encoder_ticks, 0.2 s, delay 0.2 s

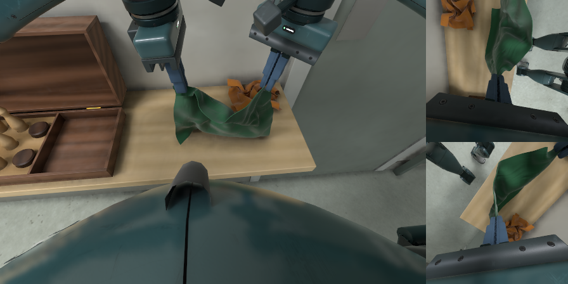R joints 90 43 -69 114 99 -102 -70, 401 -140 1065, 3 12 -99, 61 78 12, 2. L joints 90 23 -70 105 94 -102 -14, 404 27 1068, 4 -13 -99, -99 12 -6, 2. Torso joints 390. Base. Head -5 55. Camera 101 -6 1307, 57 -5 -82, -9 -100 0
3071,2542,1260,3346,3174,892,1251,2,3076,2309,1251,3246,3121,893,1889,2,390,0,0,2048,1990,2674

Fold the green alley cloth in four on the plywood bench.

3126,2496,1293,3323,3178,891,1279,4,3156,2399,1258,3284,3170,912,1846,0,389,0,0,2048,1990,2674
